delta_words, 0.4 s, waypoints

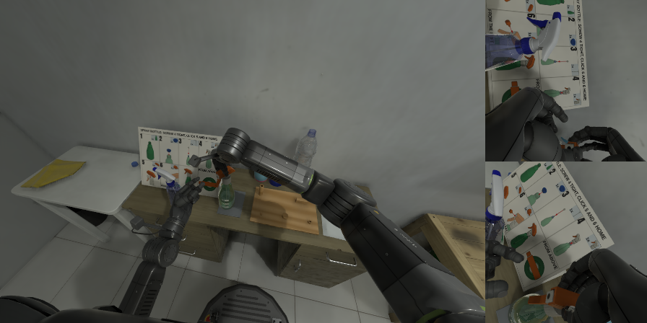R -81 453 408, 1 100 0, -45 0 90, 14, tips 1 29 122, 21 55 123, 4 60 125, -13 65 122, -28 59 110. L -154 448 352, 68 -36 64, 50 -40 -76, 25, tips 16 -19 125, 14 -76 125, 7 -43 74, -10 -40 66, -22 -39 59. Base. Head 7 44. Camera 688, 0 70 71, 100 0 0

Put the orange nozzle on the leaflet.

R right 7 up 5 away 1 tipaway 1 cw 2 tipright 2 close 14t515544479i498481490m501486493r501494498l500500500 L right 0 close 1t499500499i499501500m500500499r500500500l500500500 B500500500
